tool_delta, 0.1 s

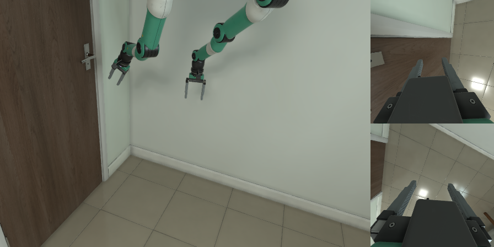R 118 685 1461, 0 100 0, 100 0 -4, 80. L -345 643 1502, -41 87 27, 85 48 -23, 48. Base. Camera 1548, 5 51 86, 100 -10 0

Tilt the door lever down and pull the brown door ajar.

R500500500500500500500 L496467469520504506500 B500500500
